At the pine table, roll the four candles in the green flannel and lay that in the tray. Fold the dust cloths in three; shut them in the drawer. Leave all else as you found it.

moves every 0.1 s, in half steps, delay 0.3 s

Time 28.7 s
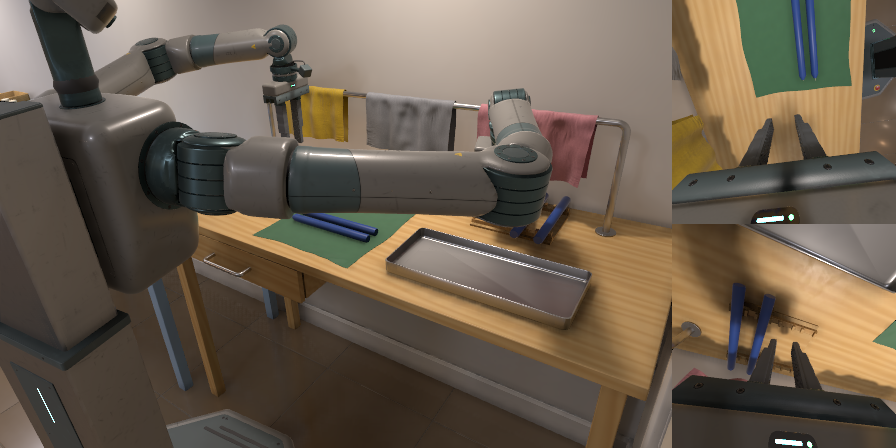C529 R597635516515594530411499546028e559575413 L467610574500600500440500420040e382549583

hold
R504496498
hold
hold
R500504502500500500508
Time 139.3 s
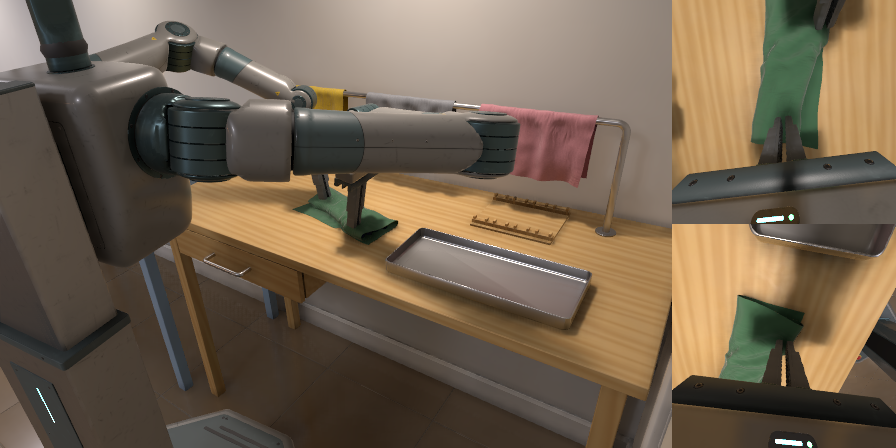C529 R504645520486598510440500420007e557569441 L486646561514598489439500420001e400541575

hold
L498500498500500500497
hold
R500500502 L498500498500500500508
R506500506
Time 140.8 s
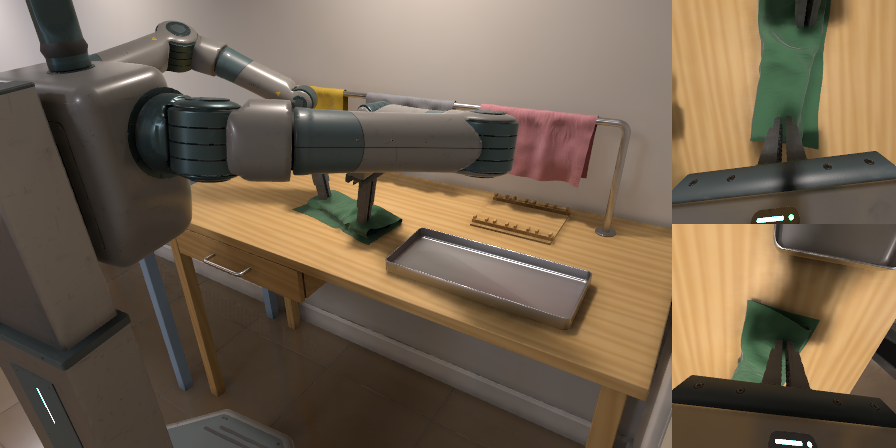C529 R511646525486598510440499420007e557569442 L486646561514598489440500420007e401541575

R525498519
R525498519
R525498521
R525498521
R523498519
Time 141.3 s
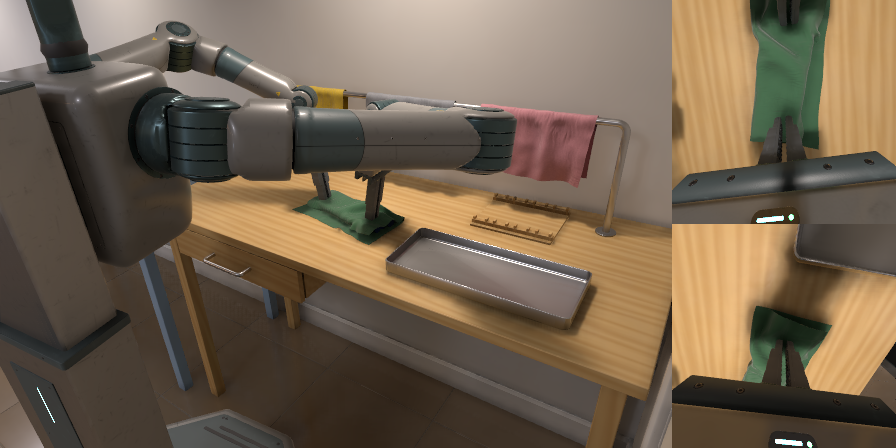C529 R516646529486598510440499420007e557568444 L486646561514599489440500420007e401541575

R525498519
R523498519
R525498519
R521500517
R517498513
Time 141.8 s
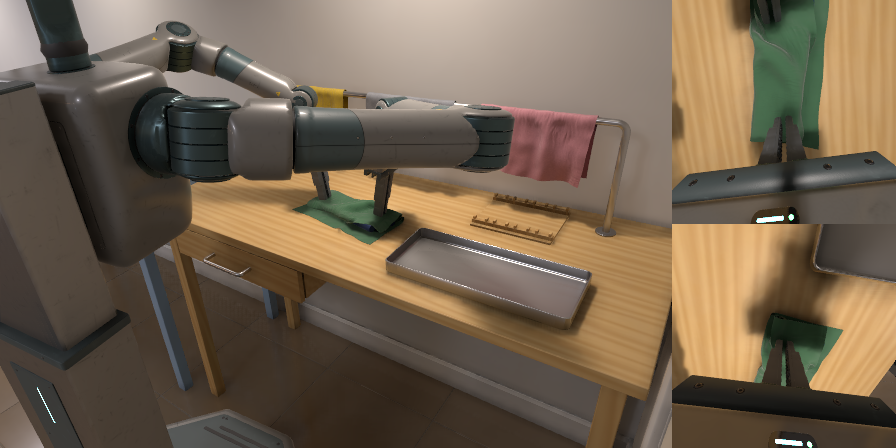C529 R522646533486598510440499420007e556568446 L486646561514599489440500420007e401541575

hold
R502498504
hold
R498498500
hold
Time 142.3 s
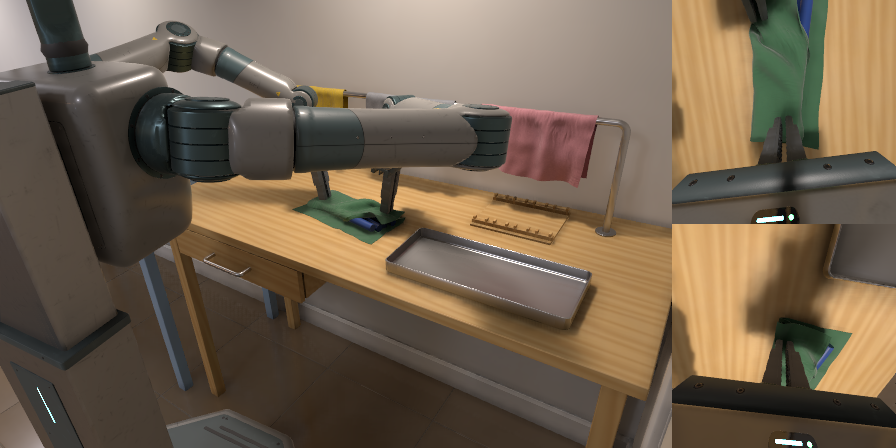C529 R526646536486598510440499420007e556568448 L486646561514599489440500420007e401541575

hold
hold
L500500502
L504500508
L511500516
L515500519
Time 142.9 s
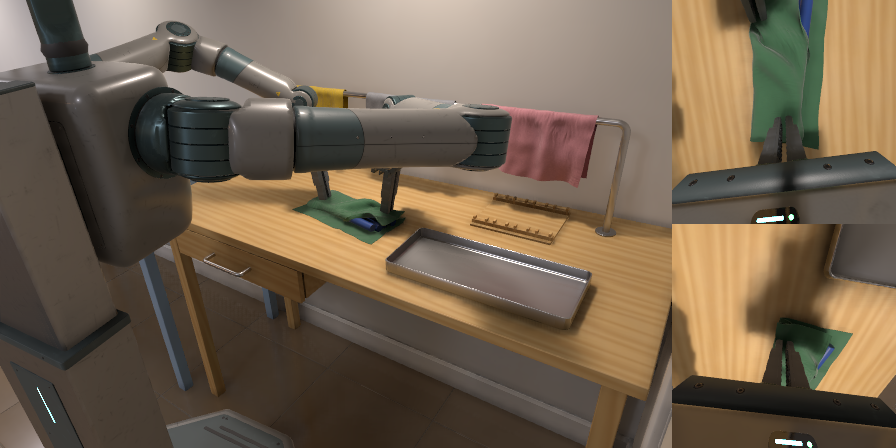C529 R526646536486598510440500420007e556568448 L486646561514599489440500420007e401541575

L517500523
L517498523
L519498525
L519498527
L519500525
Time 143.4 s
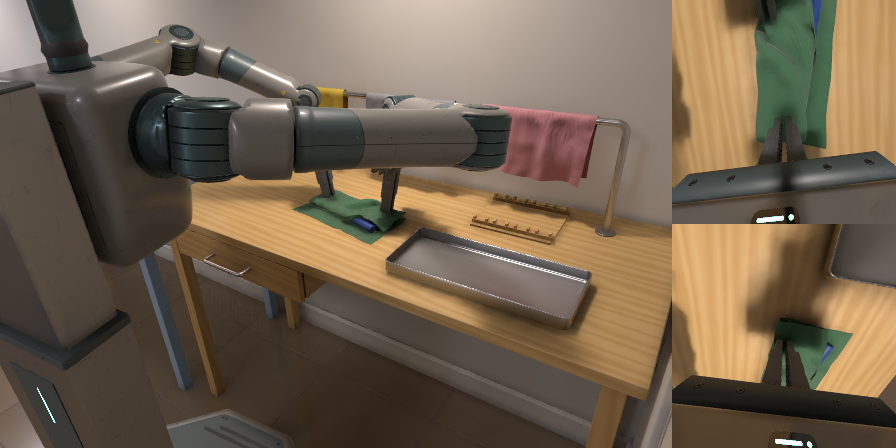C529 R526646536486598510440500420007e556568448 L489646565513599489439500420007e402543574

L519498525
L515498519
L511498517
hold
hold
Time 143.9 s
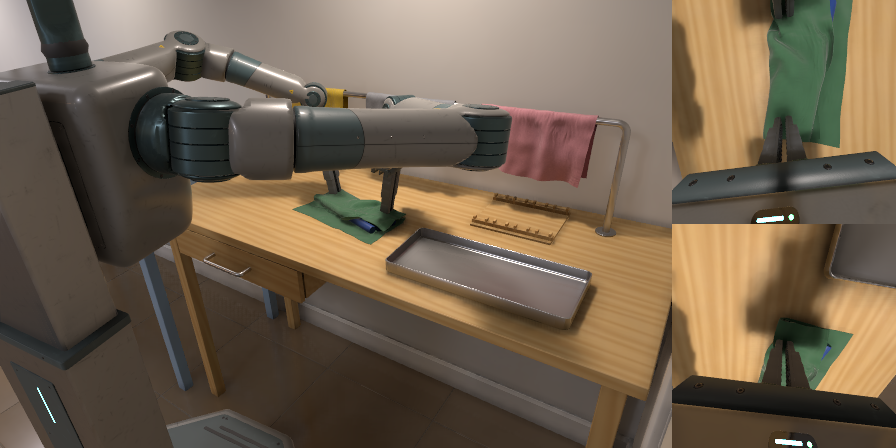C529 R526646536486598510440500420007e556568448 L493646570513598489439499420008e405546573

hold
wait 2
R496488498
R492478494
R485462489
R477456479
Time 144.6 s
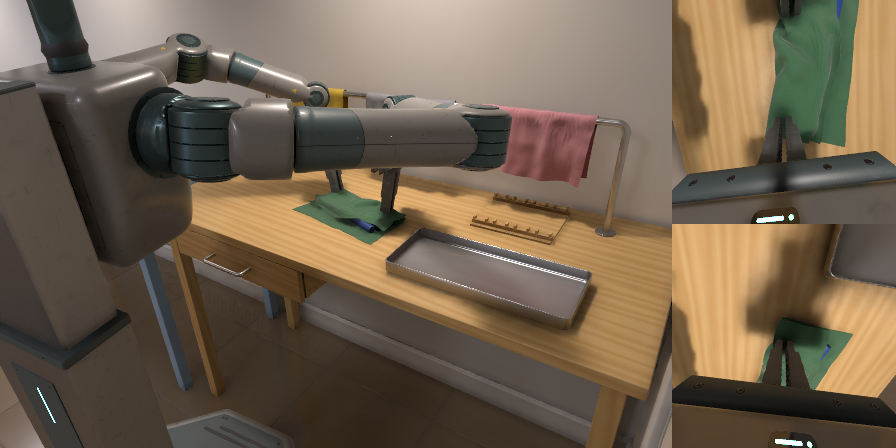C529 R526646536486598510440500420007e556568448 L494646572514598489439500420008e406548572

R462462466
R448476450e507486476
R437492441
R433498435
R433504435
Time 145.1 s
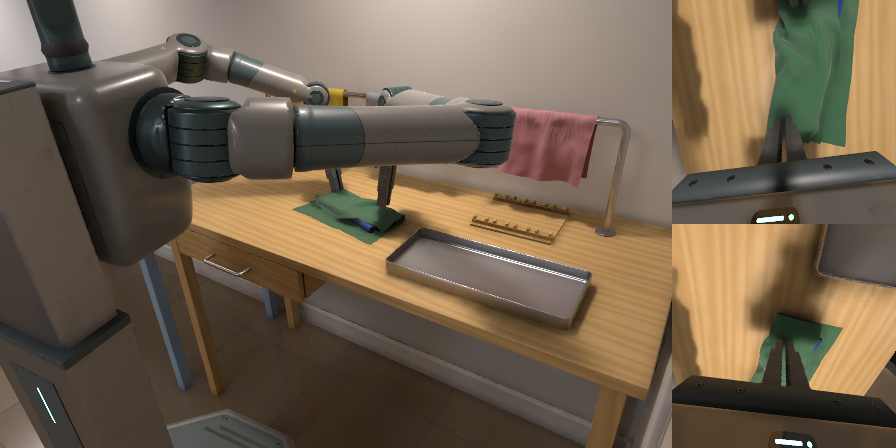C529 R523640533486598510440500420007e557566445 L495646572514598489439500420008e406547572

R435508437
R445514447
R458518460
R473524473
R483532485
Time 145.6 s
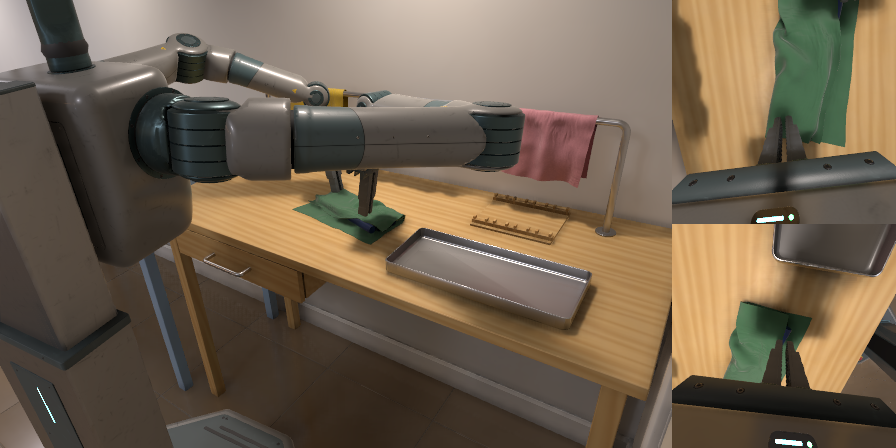C529 R510639521486599511440500420007e558565439 L494646572514598489439500420008e406548572

R492536492
R496536498
R498530498
R496524498
hold
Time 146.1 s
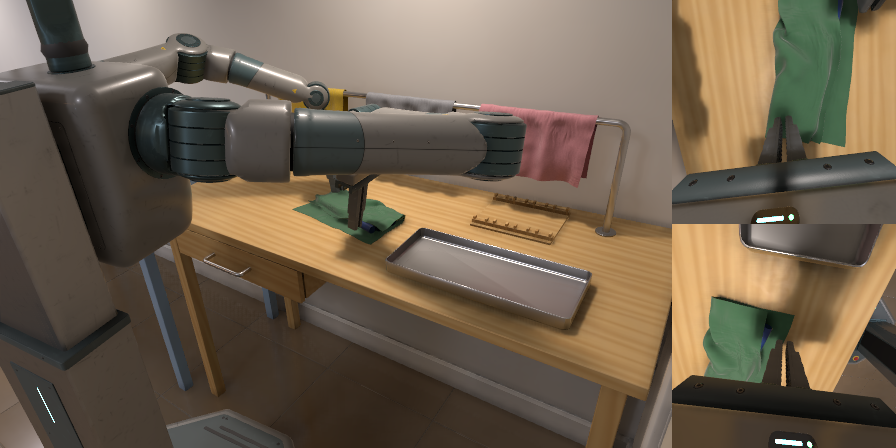C529 R504645515486598510440500420007e558568437 L494646572514598489439500420008e406548572

hold
hold
hold
R502498502
R506498506
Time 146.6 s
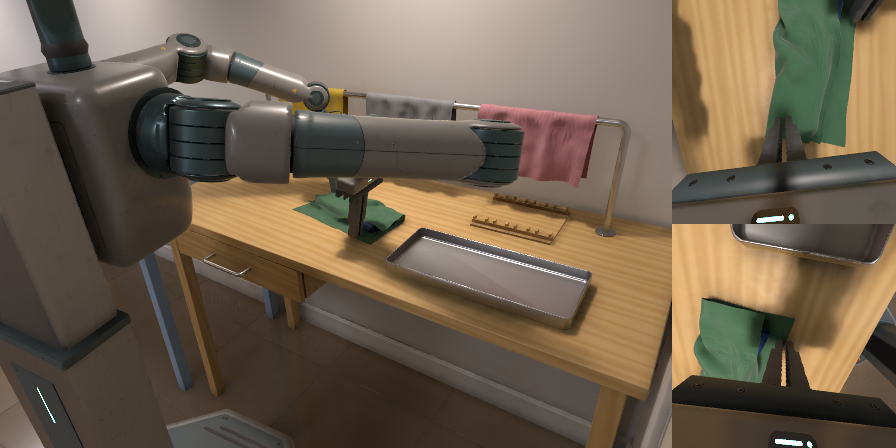C529 R504650515486598510440500420007e558571437 L495646572514598489439500420008e406548572

R511498512
R515498515
R517498519
R519498519
R517498519
R519498519e499494514
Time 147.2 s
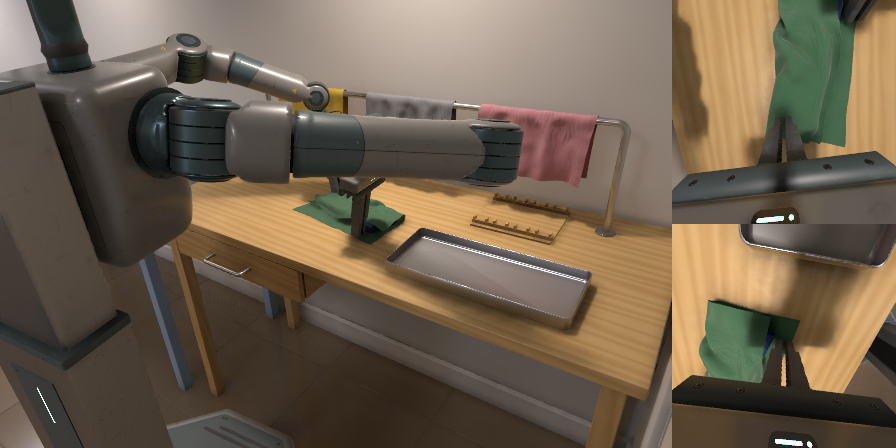C529 R506650517486598510440500420007e557571437 L495646572514598489439500420008e406548572

R517498519
R519498519
R519498519
R519498519
R519496519
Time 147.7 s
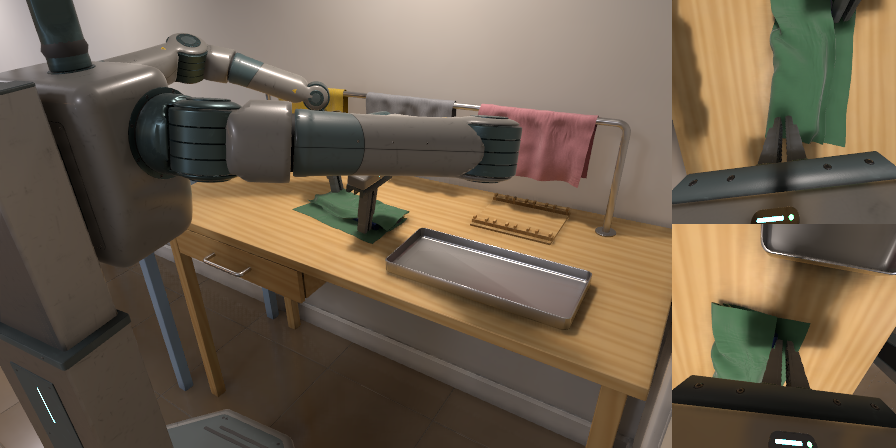C529 R511650521486598510440499420007e557570439 L495646572514598489439500420008e406548572

R517498519
R515498515
R511498512
R506498508
hold
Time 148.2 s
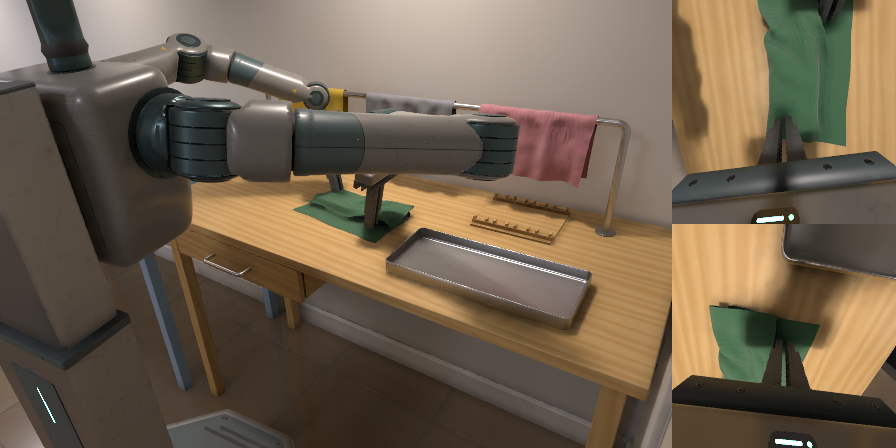C529 R515650525486598510440499420007e557570441 L495646572514598489439500420008e406548572

hold
hold
hold
hold
L498488498
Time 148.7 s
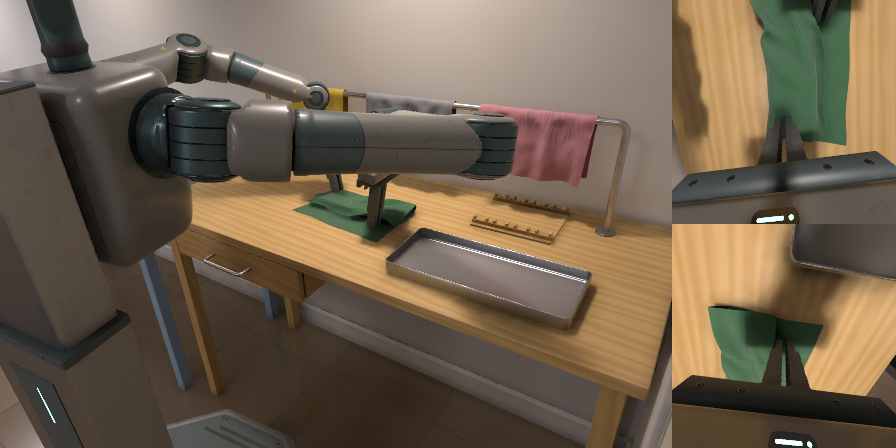C529 R516650527486598510440500420007e557570442 L495646572514598489439500420008e406548572

L496480494
L485476481
L470480465
L462488454e478466509
L458492450
L457494448
L457498448
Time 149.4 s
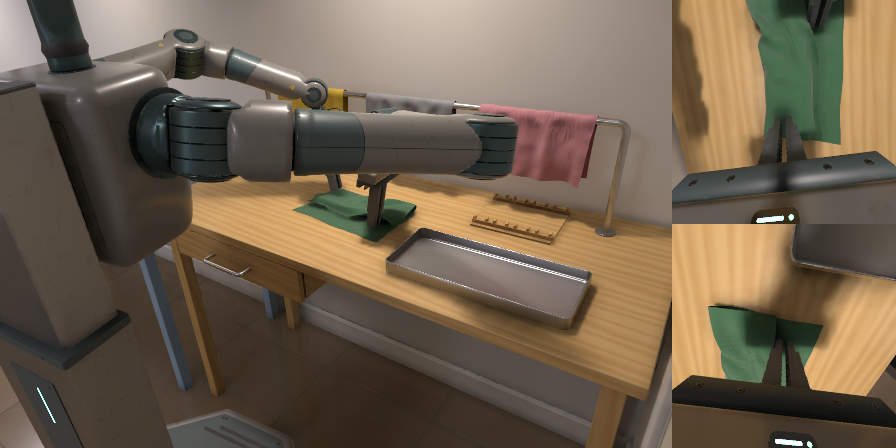C529 R516650527486598510440500420007e557570442 L493643570514599490439500420008e404544573

L459500448
L460508450
L466520458
L472534467
L483540479
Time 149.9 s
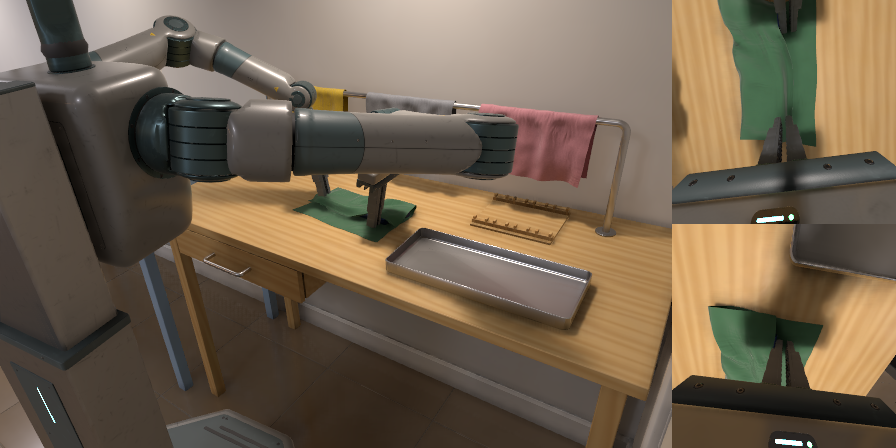C529 R516650527486598510440500420007e557570442 L485643559514598490440500420008e400537575

L489536488
L494522494
hold
L498502500
hold
